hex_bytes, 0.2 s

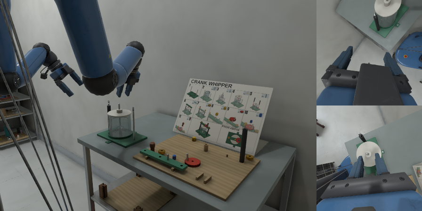R -164 228 1045, -31 88 36, 79 3 61, 34. L -413 219 1120, 55 81 19, -20 35 -92, 94. Base. Camera 453, 0 27 96, 100 0 0

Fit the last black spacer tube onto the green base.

6628B36677837B19228C6800800800800800800000800800800
